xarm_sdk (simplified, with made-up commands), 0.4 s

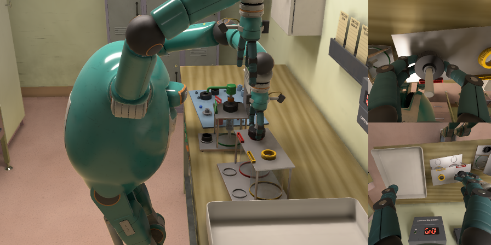R 342 -352 449, 0 0 -100, 0 100 0, 126, tips 0 -75 146, 12 74 147, -12 74 147. L 421 -144 163, 0 -1 -100, -2 -100 1, 45, tips 0 32 145, 12 -31 146, -12 -30 146. Base. Camera 128 -1537 868, 3 90 -43, 100 -4 0
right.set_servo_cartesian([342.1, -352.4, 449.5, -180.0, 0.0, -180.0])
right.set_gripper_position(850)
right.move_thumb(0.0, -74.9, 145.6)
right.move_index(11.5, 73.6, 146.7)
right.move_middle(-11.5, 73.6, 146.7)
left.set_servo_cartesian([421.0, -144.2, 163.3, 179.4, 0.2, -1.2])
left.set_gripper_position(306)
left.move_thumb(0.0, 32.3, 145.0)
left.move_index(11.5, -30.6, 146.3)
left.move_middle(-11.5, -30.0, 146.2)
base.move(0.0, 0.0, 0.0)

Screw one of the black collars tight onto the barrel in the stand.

right.set_servo_cartesian([341.7, -351.6, 449.7, -180.0, 0.0, -180.0])
left.set_servo_cartesian([420.6, -141.3, 164.2, 179.7, -0.4, -50.7])
left.set_gripper_position(209)
left.move_thumb(0.0, 0.0, 132.4)
left.move_index(11.5, -6.3, 138.8)
left.move_middle(-11.5, -6.2, 139.2)
base.move(0.3, 0.0, 0.0)
